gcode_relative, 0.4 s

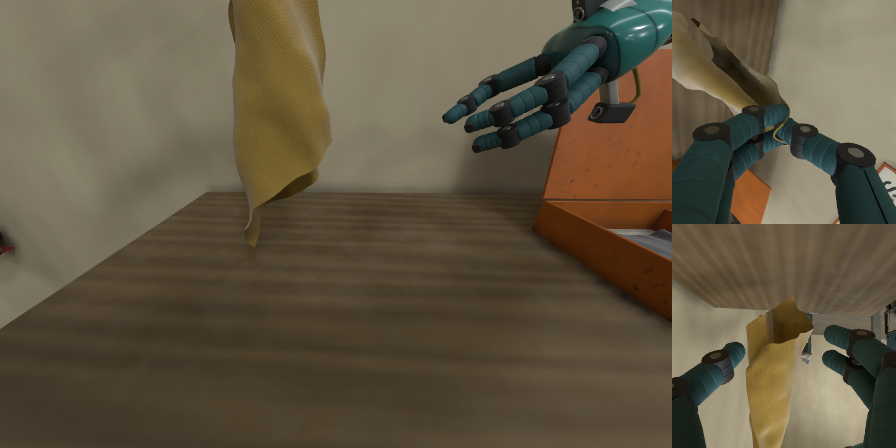R 476 -147 253, 14 81 -57, -99 8 -13, 65, tips 0 -41 145, 12 41 146, -12 40 146. L 508 92 531, 70 -13 -71, 72 15 68, 0, tips 0 1 142, 12 -5 145, -12 -5 145. Base. Head 0 28. Camera 199 0 270, 88 0 -47, 0 -100 0

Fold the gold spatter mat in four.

T1 G91 G1 X0.0 Y0.0 Z0.0 A0.0 B0.0 C0.0 S65.0
